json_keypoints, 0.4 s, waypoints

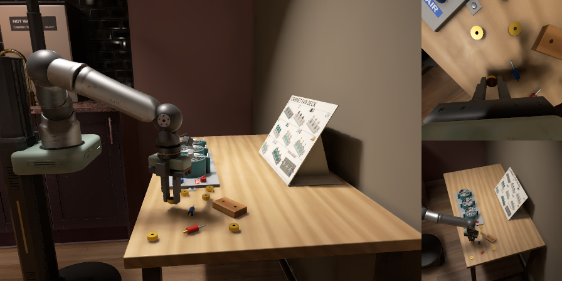R 499 -423 37, 0 0 -100, 86 -51 0, 23. Camera 559 -1179 374, 7 97 -23, 100 -7 -2
{"arm": {"points": [498.8, -422.3, 157.3, 480.2, -412.0, 37.2, 517.3, -433.7, 37.3]}}

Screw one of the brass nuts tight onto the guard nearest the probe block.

{"arm": {"points": [498.4, -327.8, 191.5, 488.3, -330.0, 71.5, 507.8, -325.5, 71.4]}}
